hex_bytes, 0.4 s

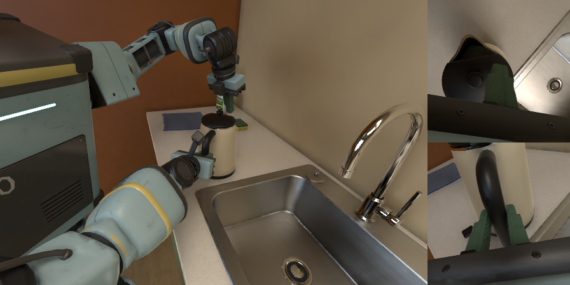R -13 341 519, 31 30 90, 94 0 -33, 23. L 64 227 641, 22 94 25, 75 0 -66, 0. Camera 469, 2 49 87, 100 -4 0

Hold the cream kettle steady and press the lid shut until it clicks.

800800800800800800FFF7FD7BF997800800800FFF
